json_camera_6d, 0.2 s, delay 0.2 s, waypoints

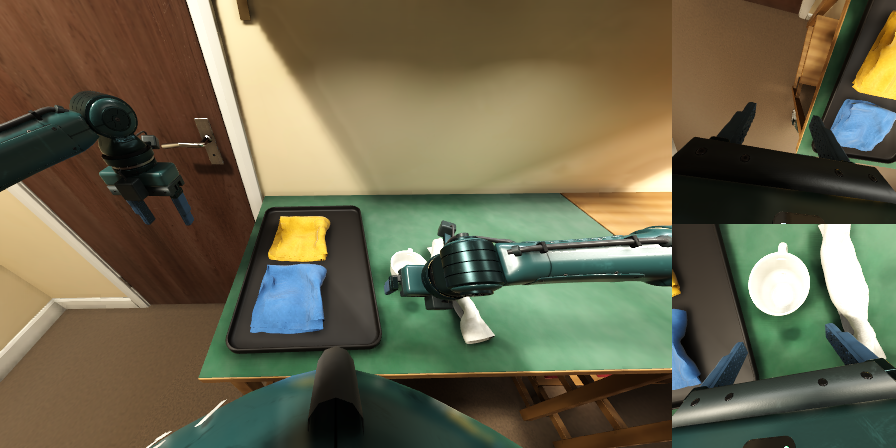R 169 137 482, 0 40 92, 100 1 0, 110. L -360 -13 496, -2 75 66, 100 2 0, 75. Base. Head 0 42. Camera 1306, 0 -74 -67
{"right": {"position": [0.169, 0.137, 0.482], "rotation": [0.012, -0.917, 0.400, 1.000, 0.011, -0.004], "gripper": 0.110}, "left": {"position": [-0.360, -0.013, 0.496], "rotation": [0.014, -0.664, 0.747, 1.000, 0.021, -0.001], "gripper": 0.075}, "base": [0.000, 0.000, 0.000], "head": [-0.001, 0.731]}

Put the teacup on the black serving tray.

{"right": {"position": [0.170, 0.130, 0.490], "rotation": [0.012, -0.916, 0.401, 1.000, 0.011, -0.004], "gripper": 0.110}, "left": {"position": [-0.360, -0.013, 0.496], "rotation": [0.015, -0.665, 0.747, 1.000, 0.023, 0.000], "gripper": 0.075}, "base": [0.000, 0.000, 0.000], "head": [0.001, 0.732]}
